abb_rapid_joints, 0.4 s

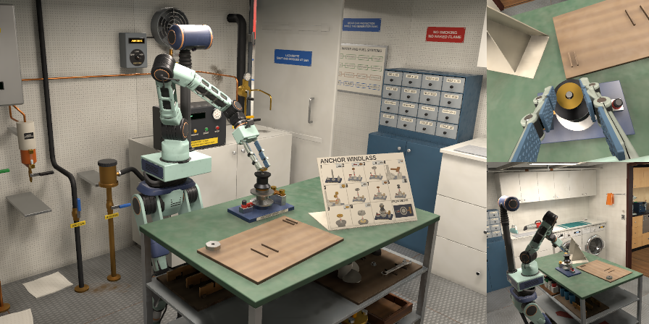R joints 54 35 97 139 83 -51 103, 472 149 1077, 67 5 -74, 6 -100 -1, 40. Torso joints 393. Base. Camera 1873 -1194 1640, -72 64 -28, 66 75 3
MoveAbsJ [54.4,34.9,97.0,139.1,83.2,-51.5,103.1], vmax, fine, tool0;
g_MoveTo 40.2;
Set_torso [393.2];
Set_base [0.0,0.0,0.0];

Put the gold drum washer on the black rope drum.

MoveAbsJ [51.5,35.2,93.1,140.1,79.6,-51.2,106.4], vmax, fine, tool0;
g_MoveTo 1.4;
